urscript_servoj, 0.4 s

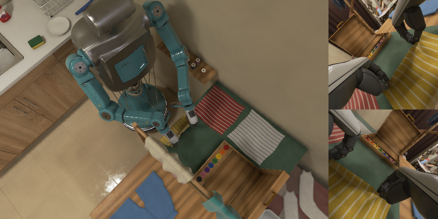R joints 37 8 -42 78 3 -69 43, 557 -85 854, 0 0 -100, 100 -1 0, 0, tips 10 47 121, 21 50 124, 5 56 125. L joints 36 10 -43 80 10 -66 31, 546 71 854, -1 1 -100, -98 19 1, 0, tips 16 -43 122, 22 -56 124, 4 -54 124. Torso joints 381. Base. Camera 807 -276 2226, -30 19 -94, 66 75 -6
servoj([0.6426, 0.1425, -0.7415, 1.3583, 0.0500, -1.2085, 0.7455]) # right
rq_move(255) # right
set_thumb([0.010, 0.047, 0.121]) # right
set_index([0.021, 0.050, 0.124]) # right
set_middle([0.005, 0.056, 0.125]) # right
servoj([0.6315, 0.1679, -0.7463, 1.3920, 0.1665, -1.1532, 0.5403]) # left
rq_move(255) # left
set_thumb([0.016, -0.043, 0.122]) # left
set_index([0.022, -0.056, 0.124]) # left
set_middle([0.004, -0.054, 0.124]) # left
set_torso([0.381])
set_base([0.000, 0.000, 0.0000])

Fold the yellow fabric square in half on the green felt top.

servoj([0.6941, 0.1056, -0.7398, 1.2279, 0.0139, -1.0965, 0.7507]) # right
set_thumb([0.020, 0.073, 0.107]) # right
set_index([0.020, 0.032, 0.114]) # right
set_middle([0.005, 0.044, 0.119]) # right
servoj([0.6672, 0.1509, -0.7342, 1.2848, 0.1505, -1.0247, 0.5253]) # left
set_thumb([0.017, -0.051, 0.119]) # left
set_index([0.021, -0.048, 0.121]) # left
set_middle([0.004, -0.053, 0.124]) # left
